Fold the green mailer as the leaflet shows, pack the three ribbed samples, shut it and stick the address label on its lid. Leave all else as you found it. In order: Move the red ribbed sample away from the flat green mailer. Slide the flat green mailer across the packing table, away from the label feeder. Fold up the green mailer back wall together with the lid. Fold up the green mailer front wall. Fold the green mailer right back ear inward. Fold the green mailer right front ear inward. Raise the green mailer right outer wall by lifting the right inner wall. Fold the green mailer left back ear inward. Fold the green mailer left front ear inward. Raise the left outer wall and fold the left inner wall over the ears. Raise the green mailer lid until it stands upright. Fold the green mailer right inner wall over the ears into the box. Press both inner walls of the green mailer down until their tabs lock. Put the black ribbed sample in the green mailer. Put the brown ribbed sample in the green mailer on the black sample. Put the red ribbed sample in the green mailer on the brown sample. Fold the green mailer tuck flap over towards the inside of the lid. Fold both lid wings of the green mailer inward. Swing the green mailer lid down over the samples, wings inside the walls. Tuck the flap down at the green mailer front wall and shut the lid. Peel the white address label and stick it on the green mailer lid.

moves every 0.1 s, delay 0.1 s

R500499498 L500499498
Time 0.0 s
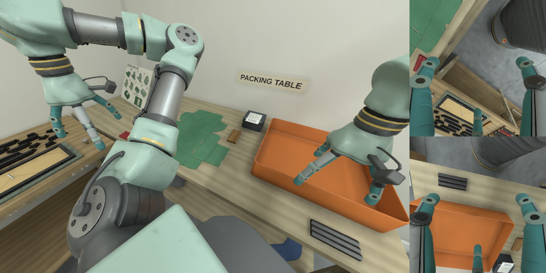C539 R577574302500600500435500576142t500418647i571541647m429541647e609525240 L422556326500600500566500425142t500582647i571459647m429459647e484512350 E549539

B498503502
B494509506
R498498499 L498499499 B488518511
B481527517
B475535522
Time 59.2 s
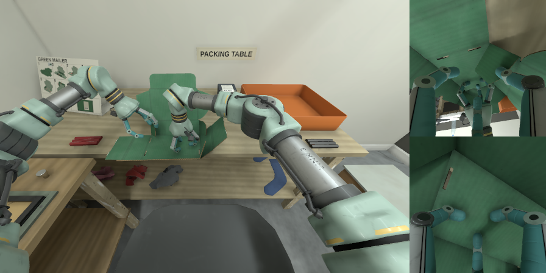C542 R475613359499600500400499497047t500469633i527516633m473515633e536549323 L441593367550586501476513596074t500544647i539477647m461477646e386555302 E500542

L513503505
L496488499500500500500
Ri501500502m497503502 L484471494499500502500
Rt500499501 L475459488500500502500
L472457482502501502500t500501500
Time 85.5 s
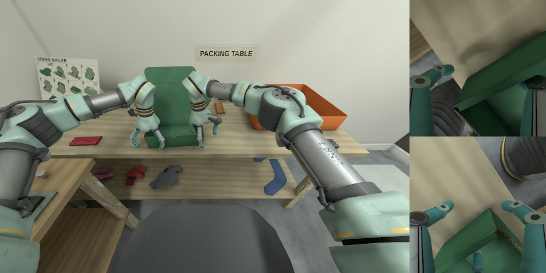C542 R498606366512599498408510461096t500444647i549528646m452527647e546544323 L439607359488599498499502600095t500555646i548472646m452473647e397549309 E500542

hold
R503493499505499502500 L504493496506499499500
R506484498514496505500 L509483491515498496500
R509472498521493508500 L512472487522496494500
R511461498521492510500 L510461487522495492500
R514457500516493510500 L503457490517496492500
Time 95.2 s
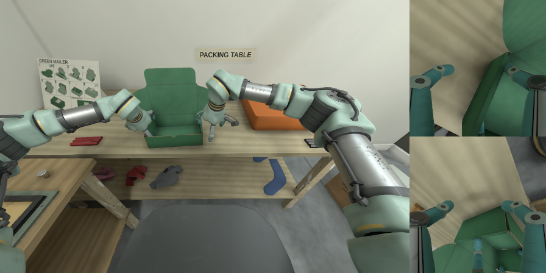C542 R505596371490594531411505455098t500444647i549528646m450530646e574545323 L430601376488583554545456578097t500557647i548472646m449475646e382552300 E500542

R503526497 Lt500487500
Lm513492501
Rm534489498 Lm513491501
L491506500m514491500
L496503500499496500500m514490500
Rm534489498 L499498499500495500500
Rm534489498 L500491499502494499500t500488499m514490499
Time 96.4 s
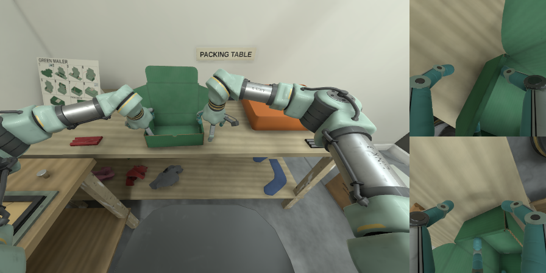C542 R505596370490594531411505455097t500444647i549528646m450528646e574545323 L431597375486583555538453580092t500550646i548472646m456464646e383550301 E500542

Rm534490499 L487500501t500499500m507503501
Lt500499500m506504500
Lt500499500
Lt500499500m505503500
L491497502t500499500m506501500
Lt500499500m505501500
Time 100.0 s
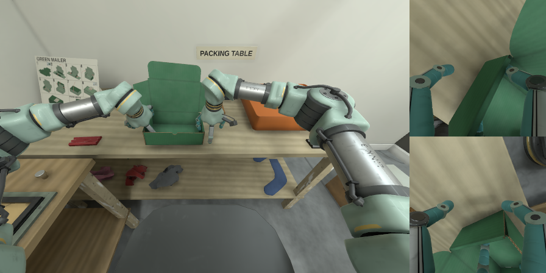C542 R505598369496597525411508455093t500443647i549528646m468539648e571543322 L433595374487583555529450582095t500556647i548472646m451472647e384549299 E500542

Rm505483498
Rm505483498 Lt500501499
Rm506483498
Rm507484498
Rm508485498
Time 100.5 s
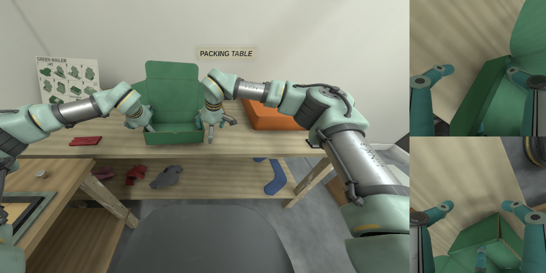C542 R505598369497597525411509455095t500443647i549528646m457534647e570543322 L432595374486583555527450582096t500557646i548472646m451472647e384549299 E500542

Rm508485499
R504500499m509486499
Rm509486499 Lt500499501
Rm509485499
Rm509485499
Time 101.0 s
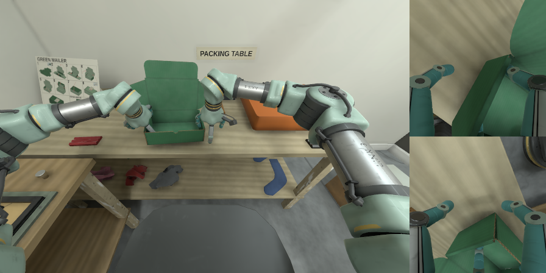C542 R505598369497597524411509454096t500444647i549528646m453530646e570543322 L432595374486583555527450582096t500557646i548472646m451472647e384549299 E500542

Rm509485499 Lt500499500
hold
Rm510486499 Lt500498500
R504500498499502499500 L496499501500499499500
R502500493499505498500 L496503504500502498500
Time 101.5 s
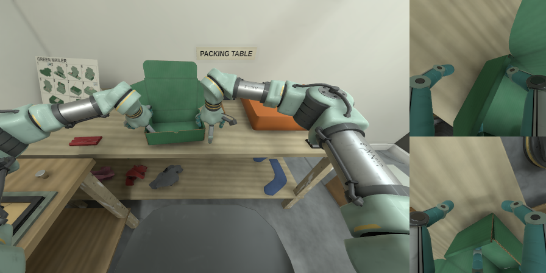C542 R505598369497597524412509454097t500444647i549528646m450528646e570543322 L432595374486583555527450582096t500556647i548472646m451472647e384549299 E500542

R501500488499509497500m511487500 L495507507499505497500
R499500484499511496500m512487500 L494510509499507496500
R498500483498512495500m512488500 L494511511499508495500
R497500482498512495500 L494511511499508494500
R498501483498512495500 L494511511499508495500
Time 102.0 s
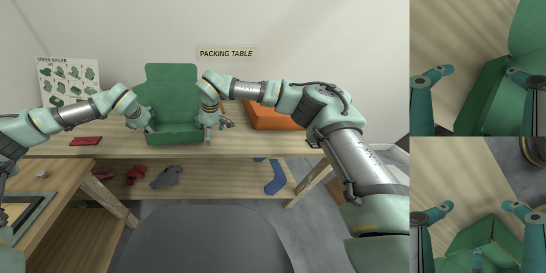C542 R504598364504597523408512464096t500444647i549528646m450527647e566541322 L432599377496584554534450580096t500556647i548472646m451472647e382554298 E500542

R499503486498509496500m513489499 L495510508499505496500
R500504490498507497500 L496508505
R499503494 L500504502500500498500
R496501496 L504500500
R493500498 L507499498
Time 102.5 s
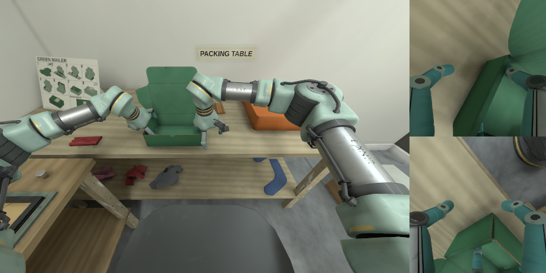C542 R502600360510597520405515472095t500444647i549528646m453526647e562540323 L432602379503585553539450577095t500556647i548472646m451472647e381556297 E500542

R492499498500501500500 L508498498t500500499
Rm507494499 L507498498t500500499
Rm503498500 Lt500501500
Rm500501500
R500498499m495505501
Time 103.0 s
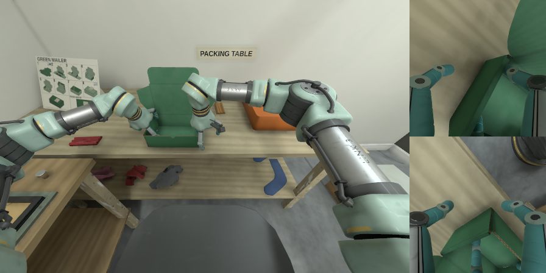C542 R500600360510597520405516473088t500443647i549528646m461519646e560540323 L434602379503585553537450578096t500556646i548472646m451472647e382556298 E500542

Rm492508500 L501499499
Rm492508500
Rm494505500
hold
L500497498
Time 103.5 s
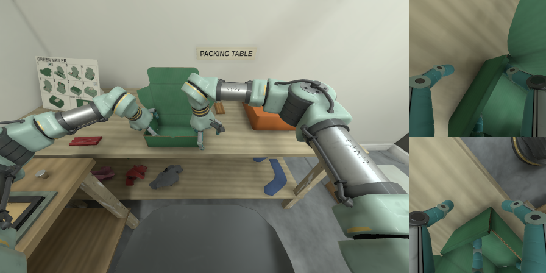C542 R500600360510597520405516473096t500443647i549528646m452528647e560540323 L434602379503585553537450578096t500556646i548472646m451472647e383556298 E500542

L500497497
hold
hold
hold
R499479499t500505500i496498500m504498500 L503497498
R495460501t500506500i495497500 L505496496
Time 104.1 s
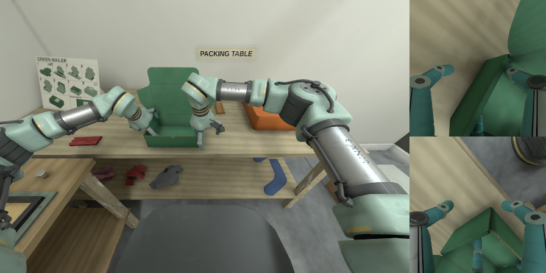C542 R500599360510597520405516473095t500445647i548528646m452527647e560539323 L434602378503585553537450578096t500556646i548472646m451472647e382556298 E500542

R484452509499502503500m504498500 L507494495500500501500
R473460519497505507500t500503500i497498500m503498500 L506493495501500502500
R463476529495506510500t500504500i494497500m506496500 L503491496501500504500
R458489535494507512500t500501500i499500500m501499500 L500489498502500505500
R460507534495507511500 L499487498502500506500
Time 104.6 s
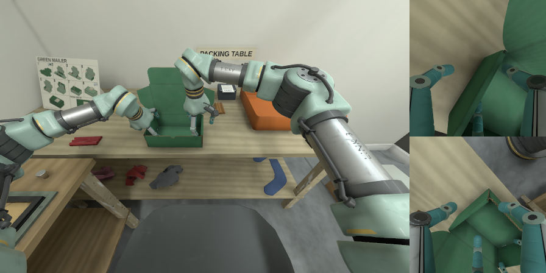C542 R490585367504599516403508477081t500451647i541524646m458524647e546533322 L436600377501584554538450578096t500556646i548472646m451472647e383554299 E500542

R465524529496506509500 L499486497502500507500
R474541521498504506500i501500500 L498485497502499507500
R482553513 L498486497502499507500
R490552506500501502500 L497489497502497504500
R495543502 L496494497501495500500
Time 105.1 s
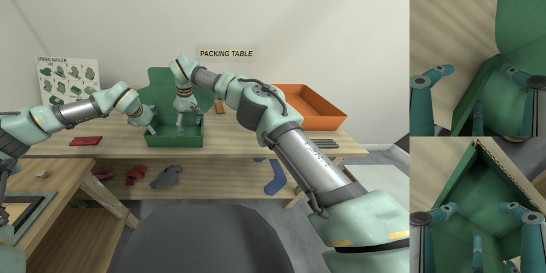C542 R477598377495599510401497483083t500451647i543525646m457524647e530545320 L435595377493582556542451576096t500556646i548472646m451472647e384550299 E500542

R498532500 L494499497500493497500
R500525499 L494502497500492495500
R501517498 L495502497500493496500
R502511498
Ri501501502
